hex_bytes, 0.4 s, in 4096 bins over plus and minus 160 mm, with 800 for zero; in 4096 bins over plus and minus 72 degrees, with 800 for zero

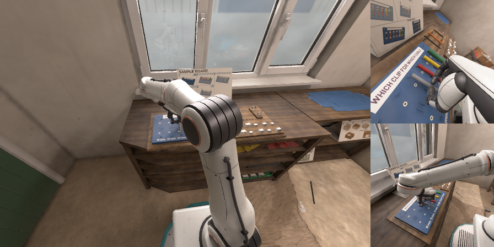R -31 517 572, 1 100 0, 99 -1 12, 0, tips 24 50 155, 26 80 157, 9 64 90, -14 60 80, -31 59 72. Base. Head -7 42. Camera 578, 0 67 74, 100 0 0

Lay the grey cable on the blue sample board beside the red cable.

7FD80983F800800800FFF800800800800800800800800800800800800800800800800800800800800
